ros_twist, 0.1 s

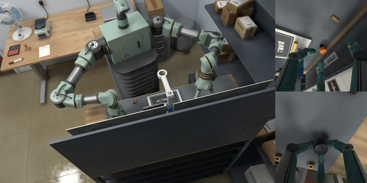R 378 -249 899, 0 0 -100, -37 -93 0, 33, tips 0 -24 146, 20 12 146, -23 13 146. L 581 213 1039, 31 -28 -91, 67 74 0, 73, tips 0 83 146, 21 -13 147, -22 -13 147. Base. Camera 1103 -262 2137, -56 13 -82, 40 91 -12

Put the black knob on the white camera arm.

right_twist: {linear: {x: 0.005, y: 0.006, z: 0.048}, angular: {x: -0.01, y: 0.00, z: 0.04}}
right_gripper: {position: 0.018}
right_thumb: {thumb_x: 0.000, thumb_y: 0.000, thumb_z: 0.000}
right_index: {index_x: 0.000, index_y: 0.000, index_z: 0.000}
right_middle: {middle_x: 0.000, middle_y: 0.000, middle_z: 0.000}
left_twist: {linear: {x: 0.000, y: 0.000, z: 0.000}, angular: {x: 0.00, y: 0.00, z: 0.00}}
left_gripper: {position: 0.073}
left_thumb: {thumb_x: 0.000, thumb_y: 0.000, thumb_z: 0.000}
left_index: {index_x: 0.000, index_y: 0.000, index_z: 0.000}
left_middle: {middle_x: 0.000, middle_y: 0.000, middle_z: 0.000}
cmd_vel: {linear: {x: 0.000, y: 0.000}, angular: {z: 0.00}}
